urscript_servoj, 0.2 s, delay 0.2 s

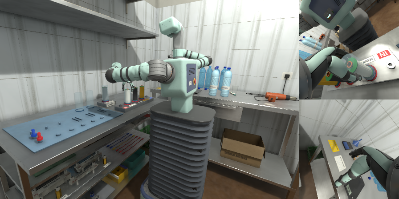R joints 110 139 -80 135 -140 118 -145, 270 -507 313, 0 0 -100, 50 -87 0, 81, tips 13 -10 103, 18 89 104, 3 90 105. L joints 83 26 -58 70 160 -131 -47, 447 14 151, 0 0 -100, 94 35 0, 60, tips 15 -3 105, 20 -75 106, 6 -75 105. Torso joints 254. Base. Camera -304 924 393, 49 -83 -26, -86 -52 3
servoj([1.9135, 2.4263, -1.4019, 2.3641, -2.4432, 2.0663, -2.5311]) # right
rq_move(0) # right
set_thumb([0.013, -0.010, 0.103]) # right
set_index([0.018, 0.089, 0.104]) # right
set_middle([0.003, 0.090, 0.105]) # right
servoj([1.4440, 0.4499, -1.0036, 1.2261, 2.7971, -2.2861, -0.8181]) # left
rq_move(65) # left
set_thumb([0.015, -0.003, 0.105]) # left
set_index([0.020, -0.075, 0.106]) # left
set_middle([0.006, -0.075, 0.105]) # left
set_torso([0.254])
set_base([0.000, 0.000, 0.0000])

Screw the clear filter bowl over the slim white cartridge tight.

servoj([1.9139, 2.4275, -1.4034, 2.3634, -2.4428, 2.0646, -2.5317]) # right
servoj([1.2750, 0.6422, -0.8877, 1.5870, 2.3076, -1.6852, -0.3660]) # left
rq_move(44) # left
set_thumb([0.013, 0.001, 0.105]) # left
set_index([0.020, -0.078, 0.106]) # left
set_middle([0.006, -0.079, 0.105]) # left
set_base([0.000, 0.000, 0.0003])
